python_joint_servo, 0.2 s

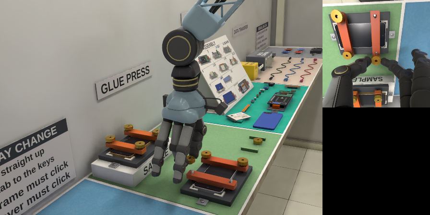R joints 2 24 25 116 -14 43 -74, 595 186 931, -1 0 -100, -26 97 1, 23, tips 0 -25 175, 30 99 175, 0 21 177, -30 99 175. Torso joints 433. Base. Camera 33 704 1334, 74 -58 -34, -64 -77 -7
arm.servo_j([0.028, 0.411, 0.432, 2.025, -0.237, 0.757, -1.286])
arm.gripper.move(0.023)
arm.move_thumb(0.000, -0.025, 0.175)
arm.move_index(0.030, 0.099, 0.175)
arm.move_middle(0.000, 0.021, 0.177)
arm.move_ring(-0.030, 0.099, 0.175)
torso.move(0.433)
base.move(0.000, 0.000, 0.000)

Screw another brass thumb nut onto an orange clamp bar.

arm.servo_j([0.025, 0.415, 0.428, 2.044, -0.243, 0.735, -1.279])
arm.gripper.move(0.008)
arm.move_thumb(0.000, -0.020, 0.174)
arm.move_middle(0.000, 0.014, 0.175)
